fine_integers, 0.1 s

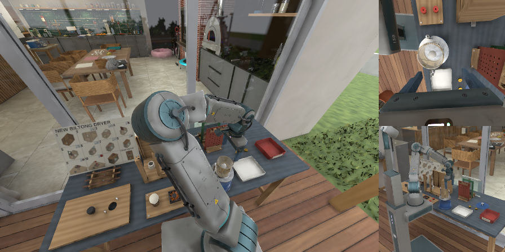R 379 -140 241, 1 0 -100, 99 15 1, 99. Base. Camera 7 135 757, 75 -14 -65, -18 -98 0
37940,-14046,24113,20479,23700,81,9911,0,0,0

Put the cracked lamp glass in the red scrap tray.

34976,-11290,23992,20515,23741,-1,9911,3,1,5
